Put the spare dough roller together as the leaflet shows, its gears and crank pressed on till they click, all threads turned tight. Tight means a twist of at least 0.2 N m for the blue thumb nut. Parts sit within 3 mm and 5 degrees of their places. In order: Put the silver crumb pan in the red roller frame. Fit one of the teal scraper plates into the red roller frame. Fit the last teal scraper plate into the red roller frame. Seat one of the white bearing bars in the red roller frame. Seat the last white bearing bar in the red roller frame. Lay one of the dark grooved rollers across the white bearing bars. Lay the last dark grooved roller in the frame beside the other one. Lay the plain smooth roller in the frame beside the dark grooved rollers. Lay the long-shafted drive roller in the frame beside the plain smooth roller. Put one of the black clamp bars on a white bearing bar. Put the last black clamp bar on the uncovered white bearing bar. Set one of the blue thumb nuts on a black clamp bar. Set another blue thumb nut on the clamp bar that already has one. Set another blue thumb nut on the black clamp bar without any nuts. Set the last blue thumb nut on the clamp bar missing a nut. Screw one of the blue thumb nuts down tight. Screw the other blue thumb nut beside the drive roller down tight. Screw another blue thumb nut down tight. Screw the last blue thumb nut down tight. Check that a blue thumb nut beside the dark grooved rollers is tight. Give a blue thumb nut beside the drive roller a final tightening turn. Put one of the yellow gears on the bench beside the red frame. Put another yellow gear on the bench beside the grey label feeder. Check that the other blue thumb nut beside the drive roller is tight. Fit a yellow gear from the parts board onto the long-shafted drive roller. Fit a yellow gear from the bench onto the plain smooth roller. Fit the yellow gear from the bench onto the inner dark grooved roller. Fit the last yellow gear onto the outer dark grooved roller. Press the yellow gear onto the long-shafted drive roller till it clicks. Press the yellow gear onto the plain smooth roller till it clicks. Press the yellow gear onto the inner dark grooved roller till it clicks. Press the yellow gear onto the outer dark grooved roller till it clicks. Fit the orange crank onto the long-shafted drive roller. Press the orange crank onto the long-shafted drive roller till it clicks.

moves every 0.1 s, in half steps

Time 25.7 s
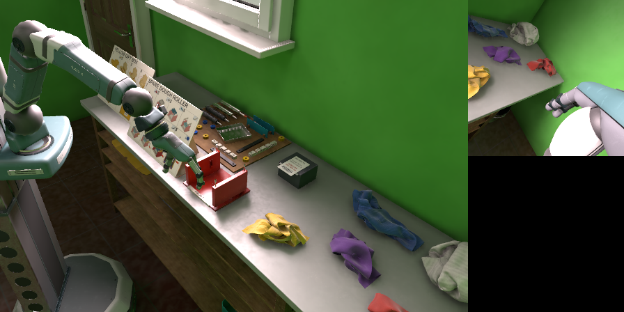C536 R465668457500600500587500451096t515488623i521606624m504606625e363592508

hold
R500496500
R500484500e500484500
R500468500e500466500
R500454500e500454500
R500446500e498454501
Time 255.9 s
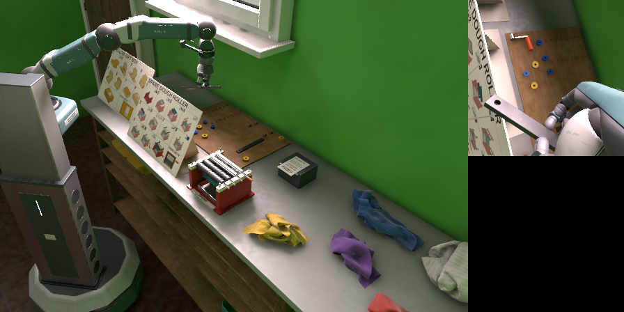C536 R471674600480580444529560575006t518532607i518560608m506545563e388622597

R559500412506576476500
R561500402507584473500
R558498394510586472500
R554498388512586472500
R553498385514584471500
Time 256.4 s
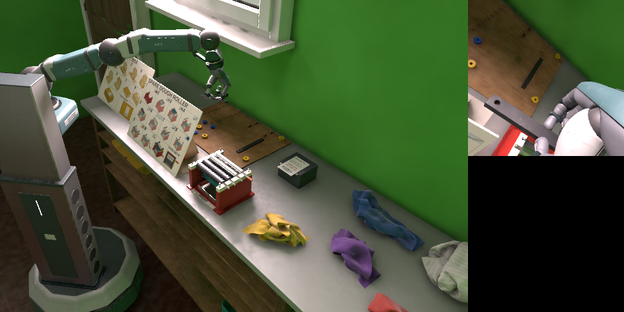C536 R485675576466590471583543536006t518532607i518560608m506545563e393632584

R549500379515584469500
R546498376518584468500
R538498373520584467500
R537500370521582465500
R531500370522578464500
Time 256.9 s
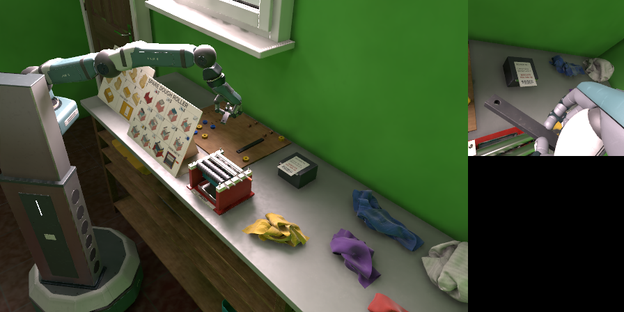C536 R496675547484598508594517471006t518532607i518560608m506545563e392635569

R525506374522572464500
R517536394520558469500
R510576420514542478500
R505608457508522486500
R503622484502508494500
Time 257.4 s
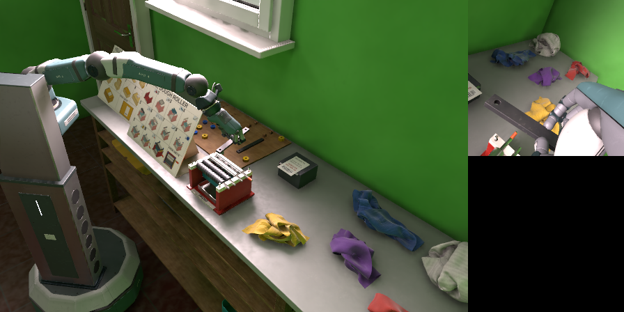C536 R502688524514596523574505433006t518532607i518560608m506545563e388633561

R499626497
R498620499t499501498
R499598497i501495498m500500501
R498570499i501495497
R500536500t499501499m500500502
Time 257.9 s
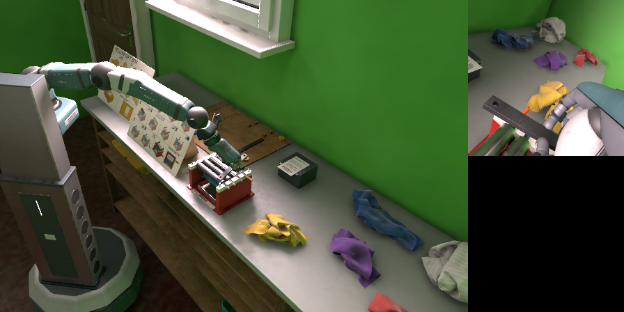C536 R502715524514596523574505433007t517531606i518560608m506545563e391642559

Rt500500499i501496498m500499502
Rm500499503
hold
R498500499m500500502
R496502500497498497500
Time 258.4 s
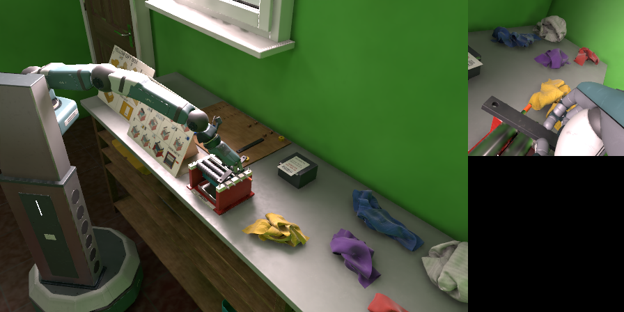C536 R502717524514596523574505433007t517530606i518560608m506544567e391643559

R492504503494496493500
R491504505492494492500
R491506505492494492500
hold
R497502501
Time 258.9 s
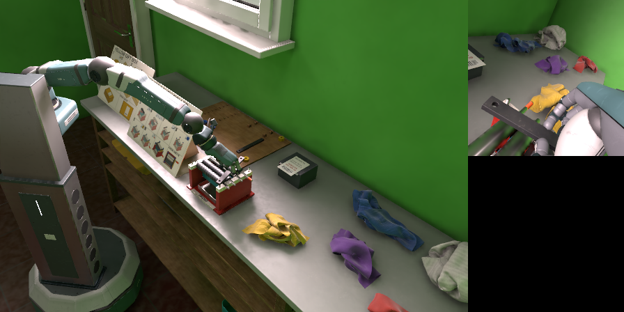C536 R500719524519596519577497436007t517530606i518560608m506544567e389637560

R499504502
R499510502
R500512500
R501510498498500499500
R500508500
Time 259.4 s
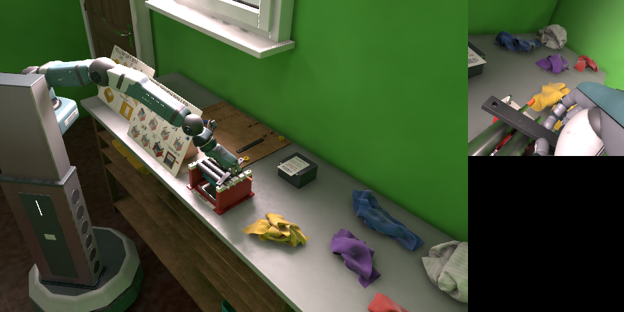C536 R500720524519596519577497436007t517530606i518560608m506544567e390638560

R500504500
R503500497500500500500
R509498493
R511500489
R511500489
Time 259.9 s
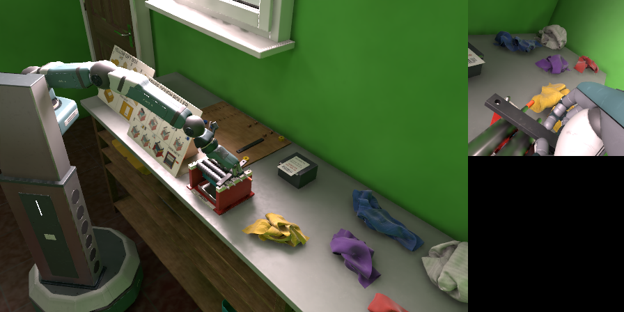C536 R502721523519596518577497436007t518530606i518560608m506544567e390641559

R511500489500502500500
R511498489
hold
hold
R500498500t499502499
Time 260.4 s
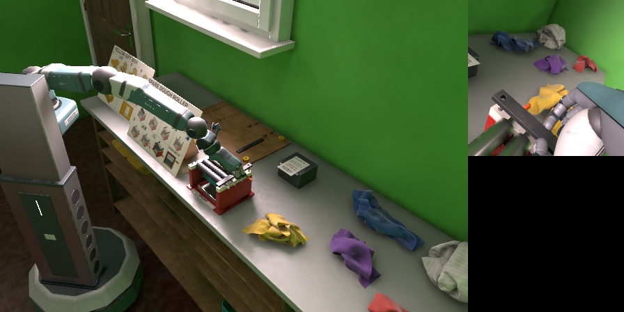C536 R504721521519596518576497436007t518530606i518560608m506544567e391645559

Rt499503499i501496498m500500499
Rm500500498
R503500499499498502500t499504498i501495497m500500497
R503502497
R503504499499498502500m500501498
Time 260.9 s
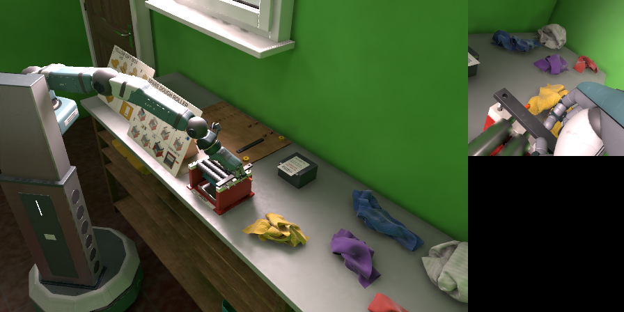C536 R504721521518597518577497436007t519531607i518560608m506544565e391647558

R502502501499498502500
R501500503499498502500
R501500503499498502500
R499500502499498502500
R499500502
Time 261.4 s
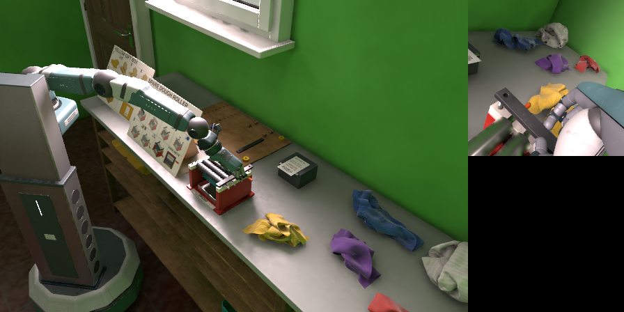C536 R504722521517597518578498437007t519531607i518560608m506545564e392648558

hold
R499502502499498502500
hold
R502504501498498504500
R502506501498496504500
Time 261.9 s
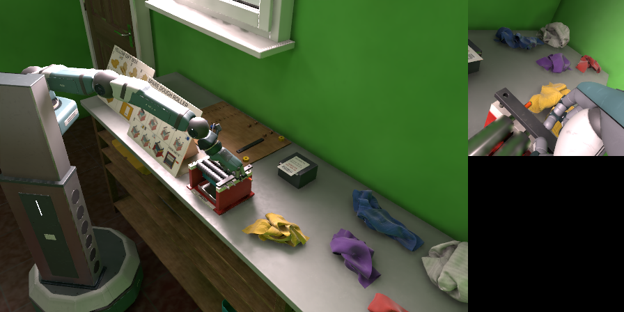C536 R504722521515597517578499438007t519531607i518560608m506545564e392649558

R502508501
R502504501499498502500
hold
hold
hold
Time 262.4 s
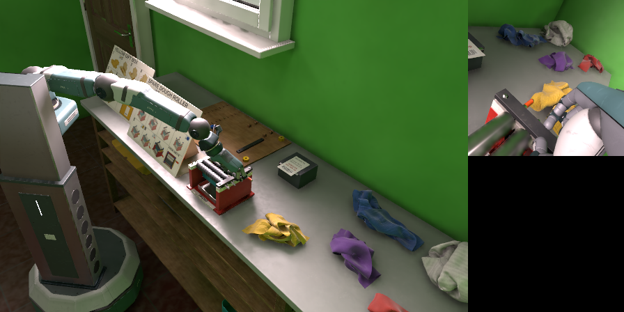C536 R504723521513598517579500439007t519531607i518560608m506545564e392652558

Rt498502498i501496498m500500499
Rt499501499i500499499m500500499
Rt500499500i500501500m500500501
Rt500496500i500503500m500500501
Rt500494500i500505500
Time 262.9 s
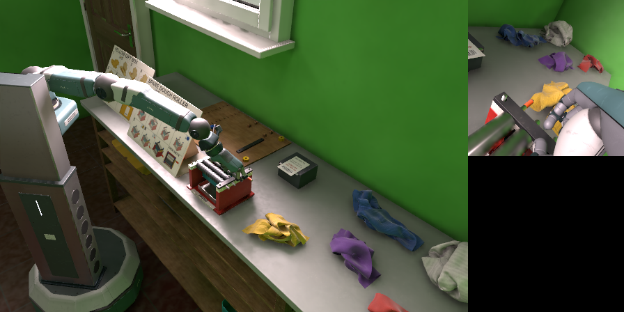C536 R504723521513598517579500439011t519528607i518562608m506545564e392652558

Rt499496500i499506500m500499504
Rm500500506
Rt499501500m500500506
Rm500500506
Rm500499504
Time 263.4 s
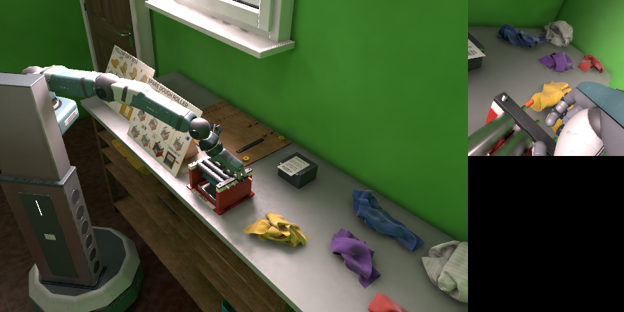C536 R504723521513598517579500439015t518526607i517567608m506545571e392652558

Rm500499503
hold
Rm500500501
R500498500
R500486500
R500470500
R500464500
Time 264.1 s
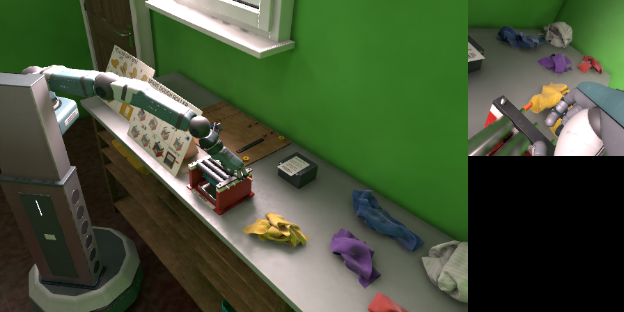C536 R504721521513598517579500439014t518526607i517568608m506544574e392650558

R498468499
R498482499
hold
hold
hold
B500500506
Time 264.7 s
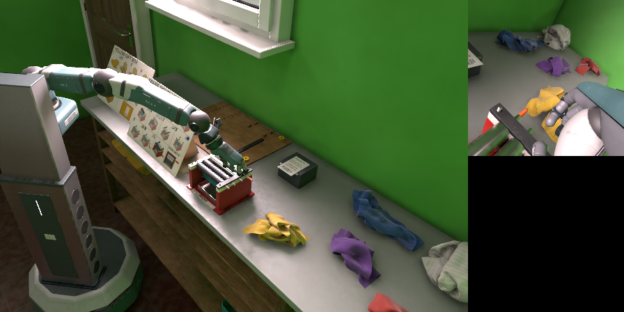C536 R504716521513598517579500439014t518526607i517568608m506544574e392648559

B500500516
B500500529
R500500504 B500500540
B500500550
R501498503 B500500559
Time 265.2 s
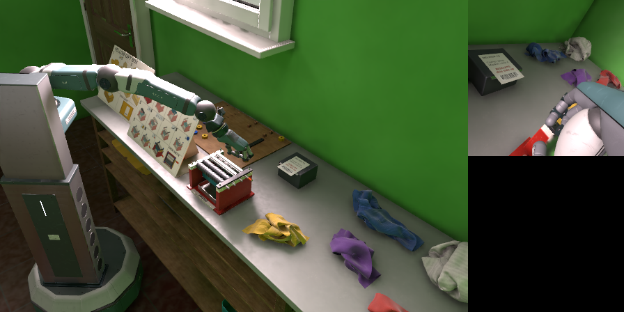C536 R509716547511598519587500450014t518526607i517568608m506544574e393647568

B500500567
B500500574
R499500502 B500500579
B500500582
B500500583
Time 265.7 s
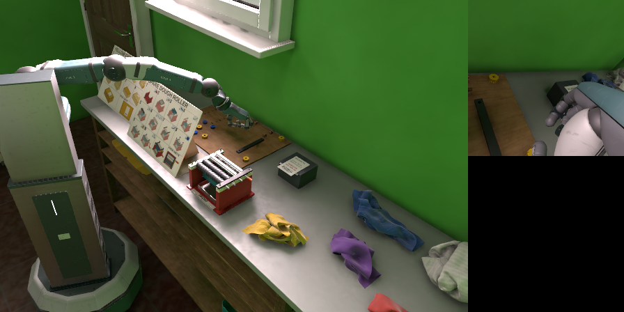C536 R510716596506598521596500473014t518526607i517568608m506544574e392647589

B500500583
B500500581
B500500577
B500500571
B500500564
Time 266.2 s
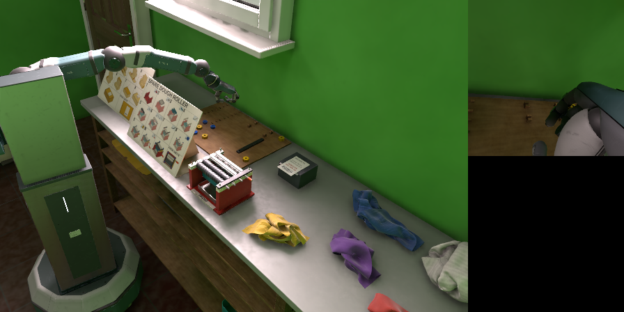C536 R495716655499598521600500503014t518526607i517568608m506544574e385647611

B500500555
R500500500 B500500545
R502500499 B500500535
B500500524
R499500498 B500500512
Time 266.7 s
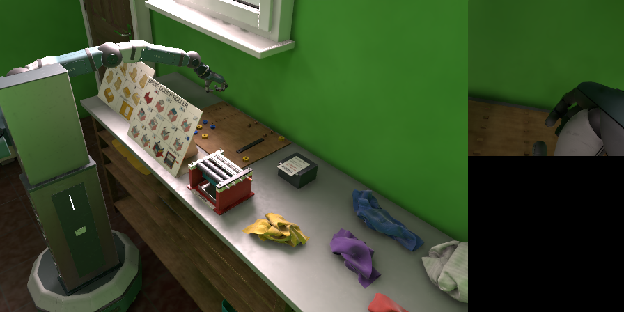C536 R482716679496598521599500516014t518526607i517568608m506544574e378648622

R501500497 B498500503
R501498497 B492500499
B484500499
B475500500
B468500500
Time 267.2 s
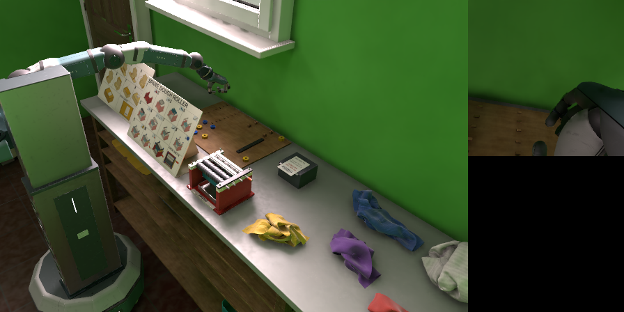C536 R487716673497598521599500516014t518526607i517568608m506544574e382648618

B461500500
B454500500
B448500500
B442500500
B437500500
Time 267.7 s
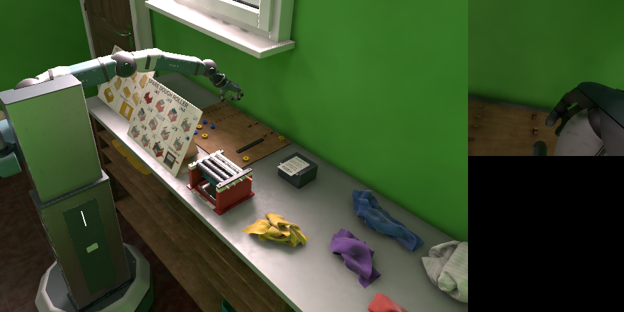C536 R503716652497598521599500516014t518526607i517568608m506544574e397648599

B433500500
B430500500
B427500500
B425500501
B424500501
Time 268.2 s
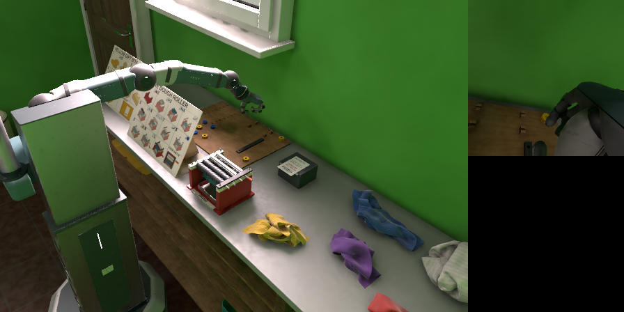C536 R527716624496598521599500517014t518526607i517568608m506544574e420648571

B424500500
B425500500
B427500500
B429500500
B432500500
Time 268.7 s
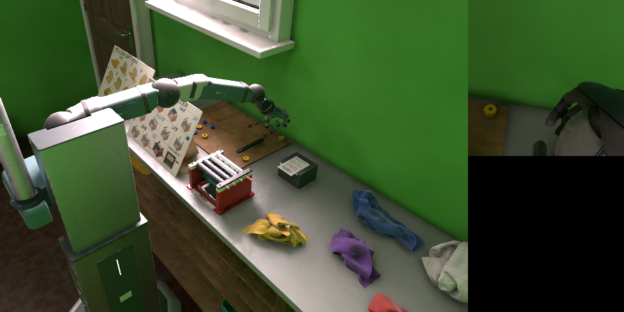C536 R551716594496598521599500517014t518526607i517568608m506544574e444648541

B436500500
B442500501
B447500500
B453500500
B459500500
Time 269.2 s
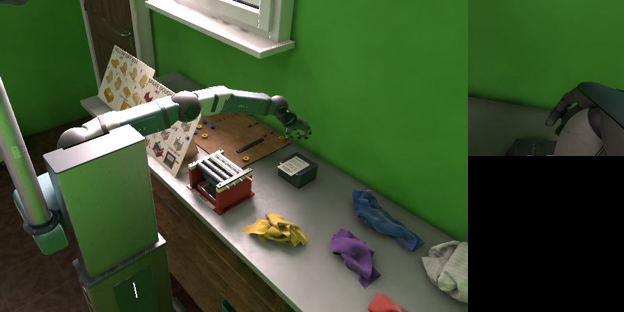C536 R569716573496598521599500517014t518526607i517568608m506544574e463648518

B467500500
B474500500
B482500500
B490500500
hold
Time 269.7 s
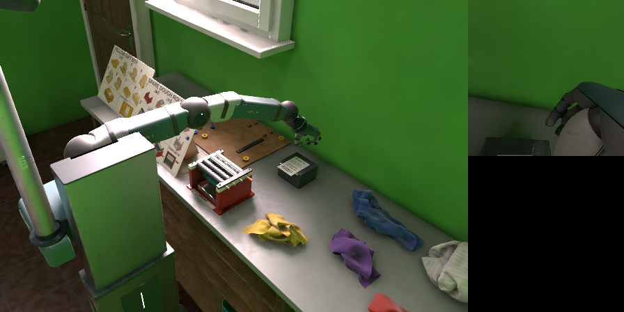C536 R575716565496598521599500517014t518526607i517568608m506544574e471648509

hold
hold
hold
hold
hold
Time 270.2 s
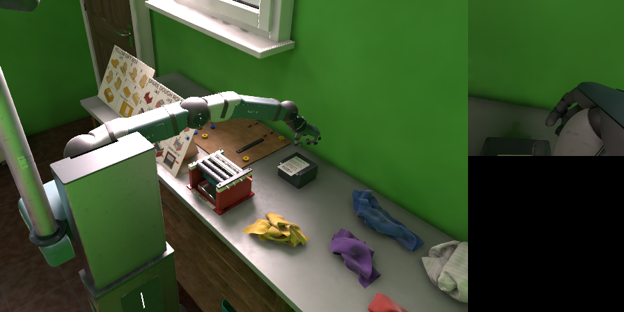C536 R575716565496598521599500517014t518526607i517568608m506544574e471648509

hold
R480508516500500504500t499498500i499501500
R460516536499498509500
R437526555499496513500
R422532565498496518500
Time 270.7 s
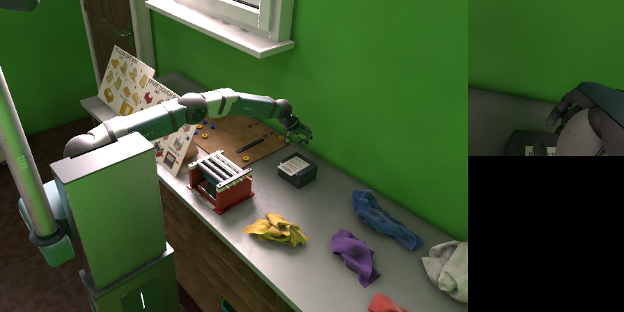C536 R566720573489597520598507518017t517525607i517568608m506544574e469646512

R410536569497496520500
R406536569497496520500
R403536567496496518500
R400538564494496519500
R399538561494498519500
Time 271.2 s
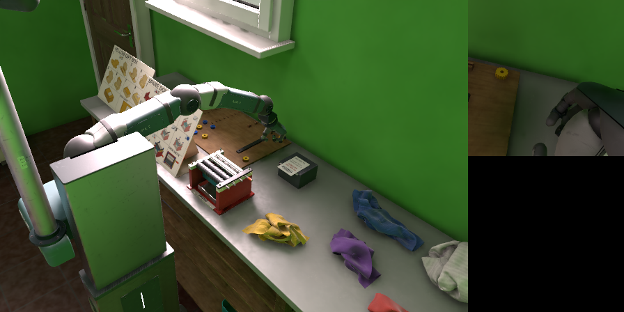C536 R541730590472595516595524521017t517525607i517569608m506544574e462643521

R397540557492498520500
R396538553492498520500
R395540549490498519500
R397538544489498517500
R401538538489496517500
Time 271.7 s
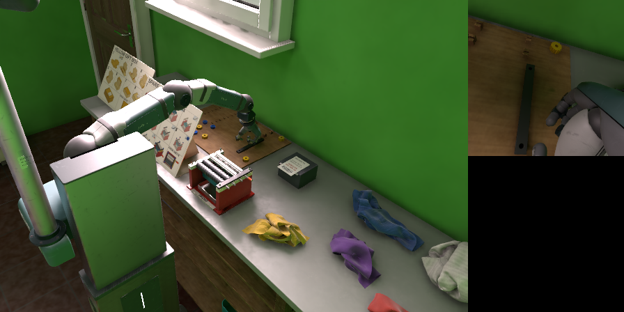C536 R516739601458590509590540520017t517525607i517569608m506544574e455644531

R417530530491498512500
R439520520493498509500
R466510511
hold
hold
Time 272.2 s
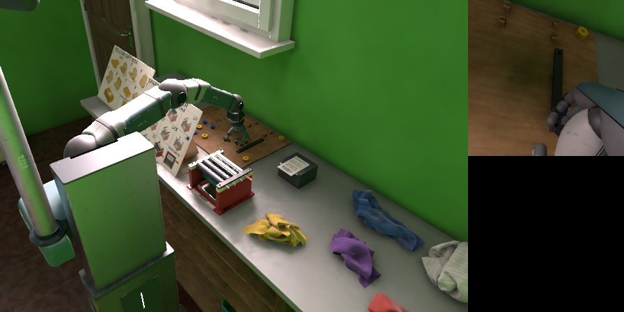C536 R503744605452587504586547519017t517525607i517569608m506544574e451645535

R500498500
R500502500
R500518500
R502534499500502500500
R507536491500504500500
R517524481500504500500
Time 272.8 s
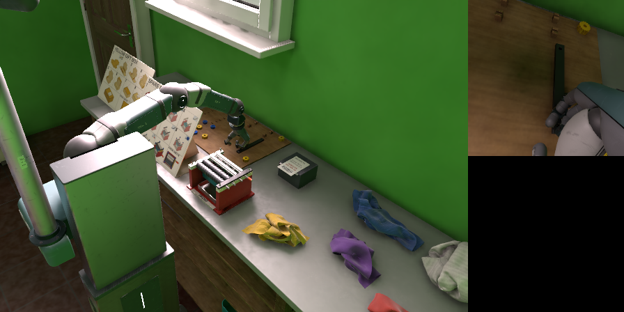C536 R503748605452588505587546519016t517525607i517566607m506544574e451648535

R522518468498506501500i500503500
R527516464499508503500i499506501
R532516465499510503500i498508503
R532512471497508503500i498508503
R536504476499508503500
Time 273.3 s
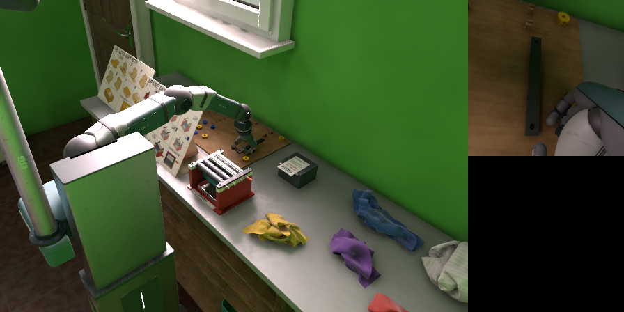C536 R512750597452588508588546513017t517525607i517568607m506544574e455649532

R539504479499508503500i499505502
R543504484498508501500
R541506489498506501500
R538506493498504501500
R534506494498504501500
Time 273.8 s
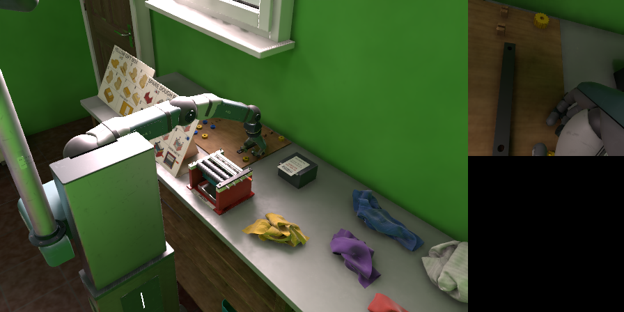C536 R522750594453588510588546509017t517525607i517569608m506544574e459658529

R522506496
R506504500
R496496500
R491484499
R493472498
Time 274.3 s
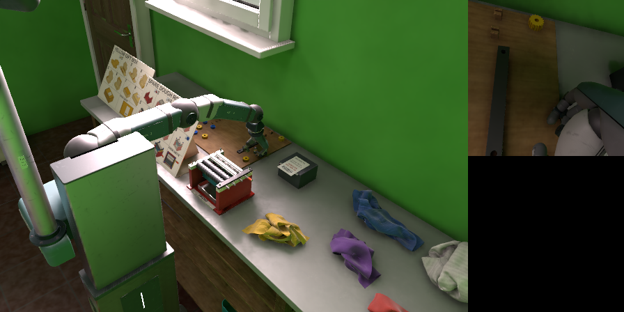C536 R524749594453587510588547508019t517525607i516572609m506544574e459659528

R496466500i500498499
R498478501500500500500i501497499
R500492500
hold
hold
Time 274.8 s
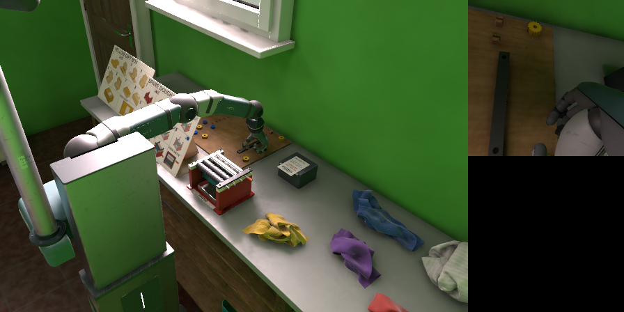C536 R523744594453587510588547508018t517524607i517570608m506544574e459655528

R486500507499486498500
R470500517498468494500
R453500528497452491500
R443500531496440489500
R440500533495436487500
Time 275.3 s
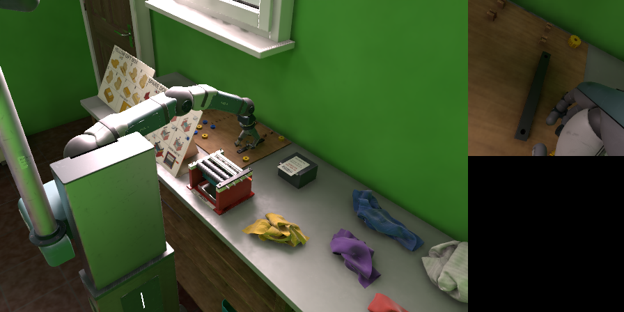C536 R513744599459591491582541539018t517524607i517570608m506544574e456650531

R441500530495438487500
R450500525496450489500
R464500518497462492500
R479500508499480496500
hold
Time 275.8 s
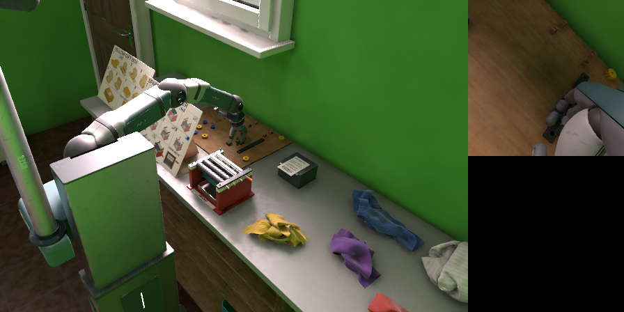C536 R504744602471593477568537564018t517524607i517570608m506544574e450645535

hold
R500500500500500500500
hold
R500502500
R500514500
R501526502
R503532501
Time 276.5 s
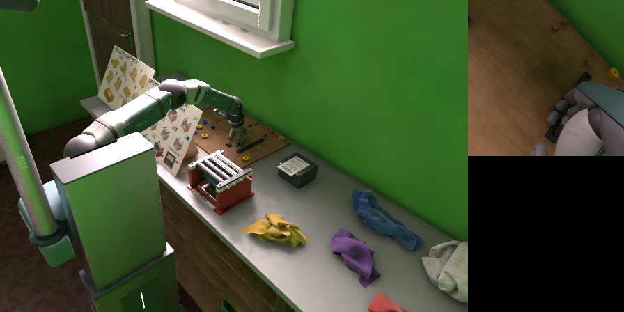C536 R504747603471593477568537564018t517524607i517570608m506544574e451646535

R503530501
R502518499502500499500
R501506497501498497500
R509502488497492499500
R518502479495484498500i499500500
